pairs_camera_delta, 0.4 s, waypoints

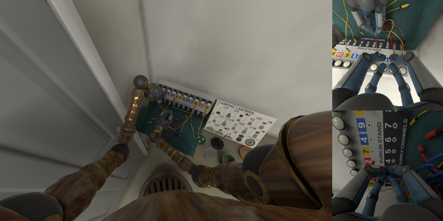R 35 20 1027, 46 -68 56, -65 18 74, 5, tips 0 -12 178, 13 0 179, 0 12 179, -11 -2 178. L -54 -104 885, 31 19 93, -87 46 19, 20, tips 0 20 179, 20 0 179, 0 -20 179, -20 0 179. Base. Head -10 54. Camera 945, 0 -58 -81

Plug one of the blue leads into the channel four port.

R: position x=+13 y=-27 z=+54 rotation rx=-2.7 ry=-1.8 rz=-0.3 grip=-5 thumb thumb_x=+0 thumb_y=+20 thumb_z=-13 index index_x=-33 index_y=+1 index_z=-24 middle middle_x=+1 middle_y=-31 middle_z=-23 ring ring_x=+29 ring_y=+3 ring_z=-21 | L: position x=-13 y=-10 z=-9 rotation rx=+3.7 ry=-4.5 rz=+3.3 grip=-1 thumb thumb_x=+0 thumb_y=+1 thumb_z=-1 index index_x=+0 index_y=+0 index_z=+0 middle middle_x=+0 middle_y=+0 middle_z=+0 ring ring_x=+0 ring_y=+0 ring_z=+0 | base forward=+0 left=+0 turn_left=+0.0 | head pan=+0.0 tilt=-0.1
